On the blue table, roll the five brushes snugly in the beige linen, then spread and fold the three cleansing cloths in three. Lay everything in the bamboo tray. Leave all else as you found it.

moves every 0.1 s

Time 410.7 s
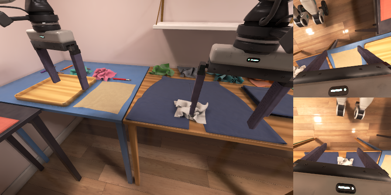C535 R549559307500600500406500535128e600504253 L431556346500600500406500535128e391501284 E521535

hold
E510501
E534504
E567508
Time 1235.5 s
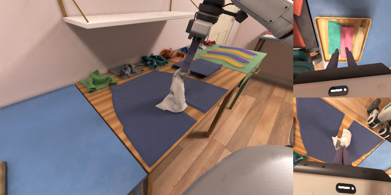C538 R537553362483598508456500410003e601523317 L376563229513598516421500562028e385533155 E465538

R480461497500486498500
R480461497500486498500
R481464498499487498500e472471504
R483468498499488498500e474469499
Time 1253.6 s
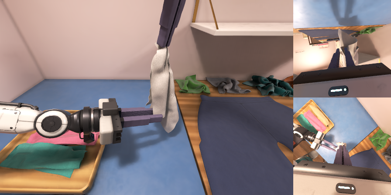C536 R511520331483596521577500563003e571493274 L511569319592521532467500594014e381529278 E508536

hold
L500499500500500500495
L500500500
L500500499500500500497
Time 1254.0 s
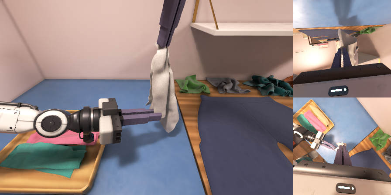C536 R511520331483596521577500563003e571493274 L511569319592521532467500594002e381529278 E508536

L500500500
L500500500500500500497
hold
hold
L500500500500500500504
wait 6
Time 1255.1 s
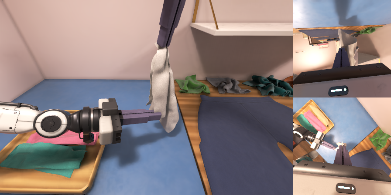C536 R511520331483596521577500563003e571493274 L511569319592521532467500594002e381529278 E508536

R501500500499503501500 L498499500500500501500
R502500500499506502500 L497498500500501502500
R503501499498510502500 L495496500499502503500
R503501499497513503500 L494495501499502504500
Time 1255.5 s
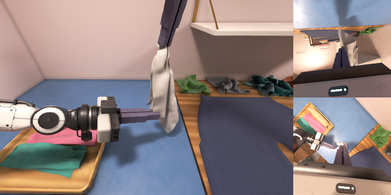C536 R512520331483596521583503556003e572493274 L510568319592524531469500595002e380528276 E508536

R503501499497515504500 L492494501499502505500
R505501499497516504500 L492495500498502505500
R505501499497517504500e507497496 L492494500498502505500
R504501499497517504500e506496495 L492494500498502505500
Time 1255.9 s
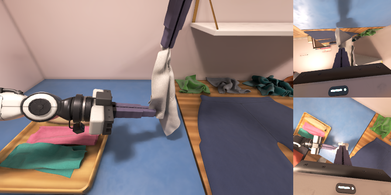C536 R514521331482596521594510534003e574493273 L506565319591531527471500596002e378525272 E508536

R504501498497517504500 L492494500499502505500
R505501499497517504500 L491494501499502505500
R505501499497517504500 L491494500498503506500
R504502498496517504500 L491493500499503507500
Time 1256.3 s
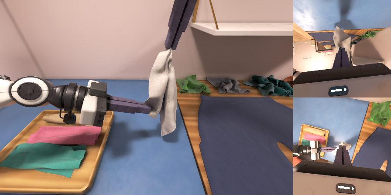C536 R516521330482596521598517508003e577492272 L502563319589539523475500597002e376523269 E508536

R505503497496517504500 L491492500500502507500e499496496
R505503497496517504500 L491491500499502508500e498498497
R505503496496517504500 L490491501499502509500e500498499
R506504496496517504500 L490491500500503509500e501494499
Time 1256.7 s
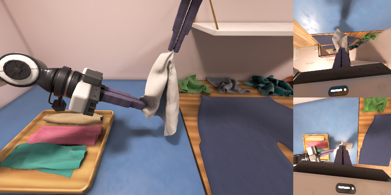C536 R518522329481596520595523480003e580492271 L498559319584550520478498598002e376521268 E508536

R506503496496517504500 L490491500500503509500
R505503496496517504500e508497494 L490490500500503509500
R505503496496517504500 L490490500500502509500
R506503496496517504500 L490490500500502509500
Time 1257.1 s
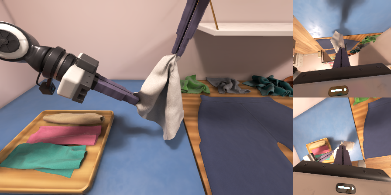C536 R520524327480596520585527455003e584492269 L493554319577561517483495598002e378517268 E508536

R506504496496517504500 L490490500500503509500
R505504496496516504500 L490491500500503509500
R506503496496516503500 L491490500500502509500
R506504495496517503500 L492490500501502510500
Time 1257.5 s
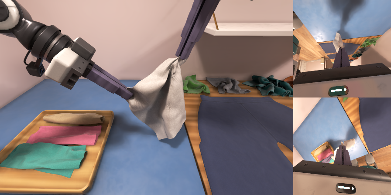C536 R523526325480596519569528433003e588492267 L489550319569571514487493599002e380512268 E508536

R505505494496517504500e509498492 L493489500501502510500
R505505494496517504500e509497492 L494489499501502510500
R506505494496517504500e509499494 L494489499502502510500
R506506494495516504500e510500494 L494489500502502510500
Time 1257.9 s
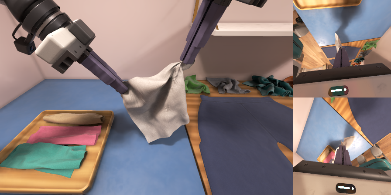C536 R525528322479596519547527416003e592491264 L486545319557581514491489599002e385505269 E508536

R505505494495516504500 L494488500502502511500
R505505494496517504500 L494488499502502511500
R506505494496517504500 L494489499502502510500
R506505494496516504500 L494489500502502510500e514483498
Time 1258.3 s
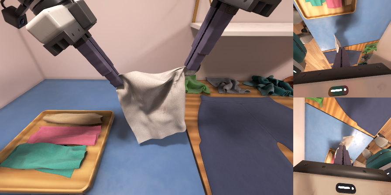C536 R528531320478596518522523405003e596492261 L483540319544589514497486599002e391498270 E508536

R505505494496515504500 L494489500502502509500
R504504495496514503500 L495490500502502509500
R503503497497511502500 L496492500501501507500
R503503498498508502500e503498495 L497495500500500505500
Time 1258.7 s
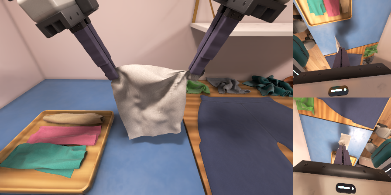C536 R529532318477596518500518402003e599492259 L481536319533593516501483599002e397492270 E508536

hold
R500500499 L500499499
R499500500500500500500
L500500500
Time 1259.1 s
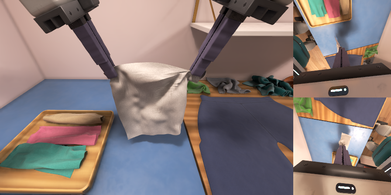C536 R530533317476595518497517402003e600491258 L480535318531594516501483599002e398491270 E508536

R500500500
hold
hold
hold
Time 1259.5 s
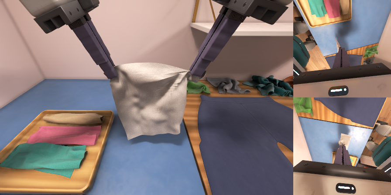C536 R530533317476595518497517402003e600491258 L480535318531594516501483599002e398491270 E508536

hold
hold
hold
hold
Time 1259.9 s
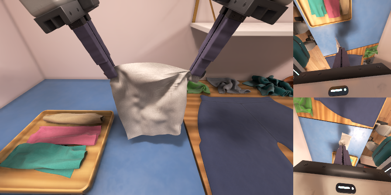C536 R530533317476595518497517402003e600491258 L480535318531594516501483599002e398491270 E508536

hold
hold
hold
hold
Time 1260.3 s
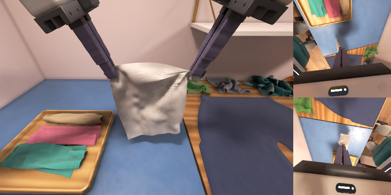C536 R530533317476595518497517402003e600492258 L480535318531594516501483599002e398491270 E508536

R500500499499503501500
R501500498498506502500 L500500499
R501501498498510504500 L500500498501500501500
R501501497497513505500 L500500498501500502500
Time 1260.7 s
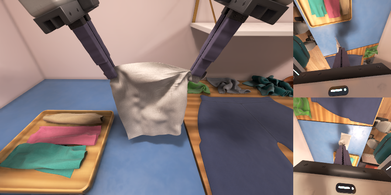C536 R530533317475595518487515402003e601492257 L480535318530594516501483598002e398491269 E508536

R502501496496515506500 L500501498500500502500
R501501496496516506500 L499501498500500502500
R501501495496516506500e507498490 L499501497500500502500
R502501495496516506500e507498489 L500500497500500502500
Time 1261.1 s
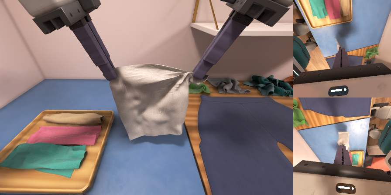C536 R531533315470594519463507407003e604492254 L480535317527595516502483598002e399490269 E508536

R502501496496515506500e507500491 L500500498500500502500e502502504
R502501497496514506500 L500500498500500502500e501504506
R501500498497511504500 L499501499
R501500498498507502500 L500501499500500501500
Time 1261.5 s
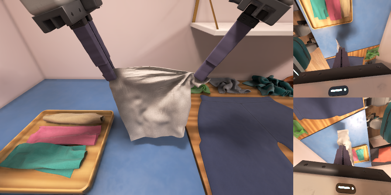C536 R531534313467592520445499417003e607492251 L480535316525595516502483598002e399490271 E508536

R500501499499504501500
hold
hold
hold
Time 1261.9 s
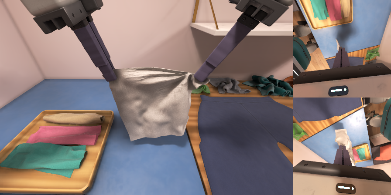C536 R531534313467592521442497419003e607492250 L480535316524596516502483598002e400490271 E508536

hold
hold
hold
hold
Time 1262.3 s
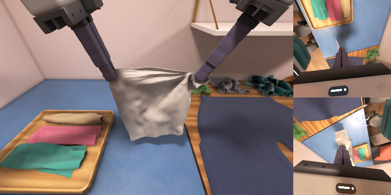C536 R531534313467592521442497419003e607492250 L480535316524596516502483598002e400490271 E508536

hold
hold
hold
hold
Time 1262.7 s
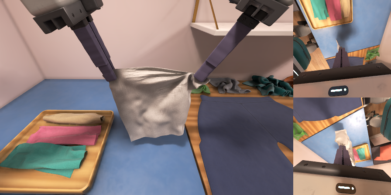C536 R531534313467592521442497419003e607492250 L480535316524596516502483598002e400490271 E508536

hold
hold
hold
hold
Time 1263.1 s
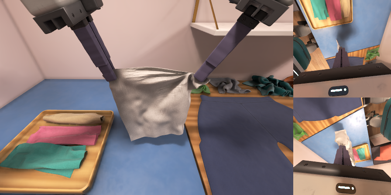C536 R531534313467592521442497419003e607492250 L480535316524596516502483598002e400490271 E508536

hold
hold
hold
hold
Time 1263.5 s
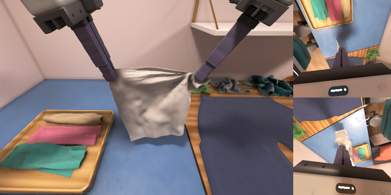C536 R531534313467592521442497419003e607492250 L480535316524596516502483598002e400490271 E508536

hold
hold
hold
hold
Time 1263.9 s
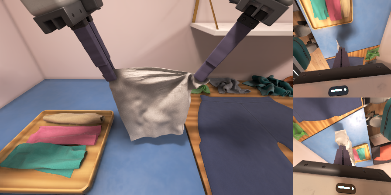C536 R531534313467592521442497419003e607492250 L480535316524596516502483598002e400490271 E508536

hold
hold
R501500499 L500500499
R503502496500498499500 L502500495499499501500
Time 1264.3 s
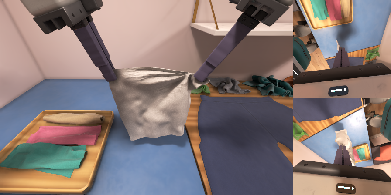C536 R531534313467592521442497419003e607492250 L480536316524596516502483598002e400490271 E508536

R505504491500495499500 L504500490499499502500
R508507484499491498500 L508501484498500504500
R510509479499489497500 L511501478497500505500
R512511477499487496500 L513502475496500505500
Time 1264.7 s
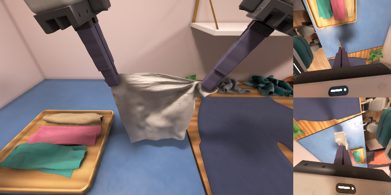C536 R534537307467593516452499412003e611494248 L483536309519597514502486599002e404487271 E508536

R513512475499486496500e512507491 L513502473496499505500e515493504
R512514474499487497500 L513504473497499506500e516493504
R512514475500489498500 L513505473497500506500
R512514477500490498500 L511506475497500506500
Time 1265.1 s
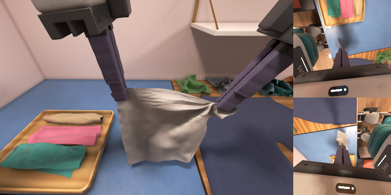C536 R540543296469594510470500405003e618499244 L489538297510599509502491600002e411483272 E508536

R510513479500491499500 L510506478498499505500
R507510484500493499500 L508504483499500503500e512498505
R505506489500495499500 L505502488499500502500e508502508
R502503494 L502502495
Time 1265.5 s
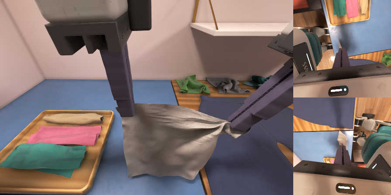C536 R543547288469595507481501402003e622503240 L493540289504600507502493600002e416482273 E508536

hold
R500500500 L500500500
hold
hold
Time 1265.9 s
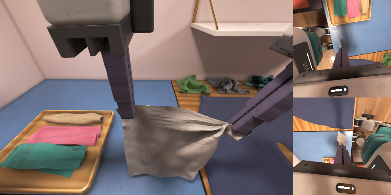C536 R544547288469595507481501402003e623503240 L493540289504600507501493600002e417482273 E508536

hold
hold
hold
hold
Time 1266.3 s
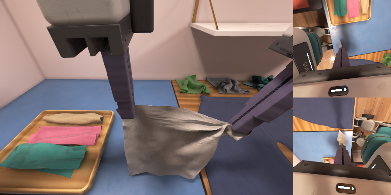C536 R544547288469595507481501402003e623503240 L493540289504600507501493600002e417482273 E508536

hold
hold
hold
hold
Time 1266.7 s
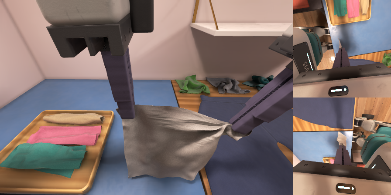C536 R544547288469595507481501402003e623503240 L493540289504600507501493600002e417482273 E508536

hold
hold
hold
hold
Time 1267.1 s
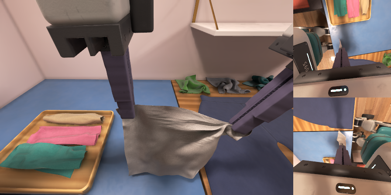C536 R544547288469595507481501402003e623503240 L493540289504600507501493600002e417482273 E508536

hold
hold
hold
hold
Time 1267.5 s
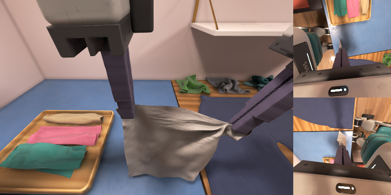C536 R544547288469595507481501402003e623503240 L493540289504600507501493600002e417482273 E508536

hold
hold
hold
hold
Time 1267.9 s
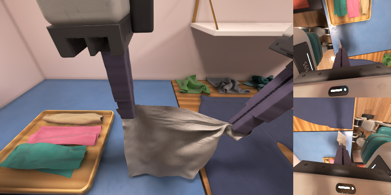C536 R544547288469595507481501402003e623503240 L493540289504600507501493600002e417482273 E508536

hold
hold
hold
R496505505501499500500 L496504504
R492511510503499500500 L492509510501500500500
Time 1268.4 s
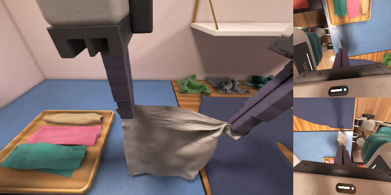C536 R543548289469595507482502402003e622503241 L492540290504600507501493600002e416483274 E508536

R486517517504498500500 L487515517503500500500
R483522522504497500500e490498516 L483520522504500500500
R482526527505497500500e488498519 L482524527504500500500
R482528531506497500500 L482526531504500500500
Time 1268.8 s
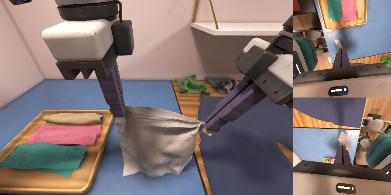C536 R536557298470595512485508401003e618503248 L486549299504599512501488599002e410487276 E508536

R485528534507497500500 L485530534505500500500e487514507
R489528537507497499500 L488532537506500500500e490514508
R491528539507498499500 L491532538506501499500e492515510
R493528539508498500500 L492533538506500499500
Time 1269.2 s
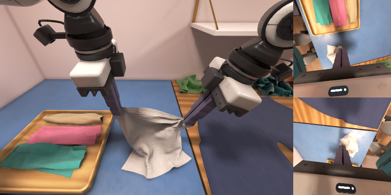C536 R530570314470594519490517402003e612505258 L480563315505598519502481598002e405494280 E508536

R495527537508498500500 L494533536506500499500
R498527535507499500500 L496532534506500499500
R499526532506499500500e492510514 L497532532506500499500
R500526531506499500500 L499531531506500499500
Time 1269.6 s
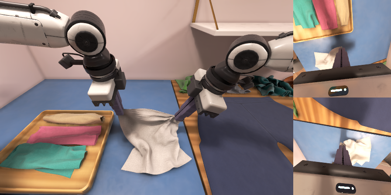C536 R529583329470591527493526404003e609510266 L477578330506596527502473596002e404502286 E508536

R500524529506500499500 L500529529505500499500e504511510
R501524528505500499500 L501528527505500499500e505510510
R501521526505500500500 L501525525505501499500e505511510
R501519523504500500500 L501522523504501499500e505511509
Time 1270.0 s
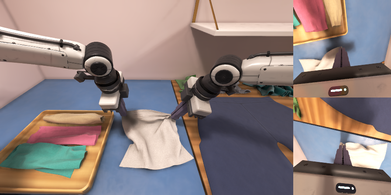C536 R529593341470590533494533406003e605516272 L478590342507594533502467594002e406507291 E508536

R501515520504501500500 L500518520503500499500
R501513517503501500500 L500515517
R501509512502500500500 L500511512502500500500
R501506508 L500508508
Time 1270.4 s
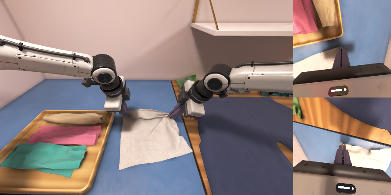C536 R529599349470588537493536407003e603520275 L477597350507593536502464593002e408511294 E508536

R500503504
L500501501501500500500
hold
hold
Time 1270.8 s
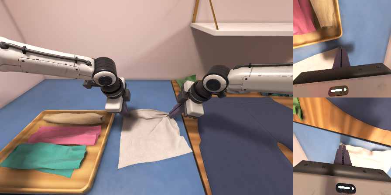C536 R529600350470588537493537407003e603521276 L477598351507592537502462593002e409512294 E508536

R500500502499500500500 L500500501498500500500
R500500505498500500500 L500500503497500500500
R499501508496499500500 L499501505495500500500
R499500510494498500500 L498502506494500500500
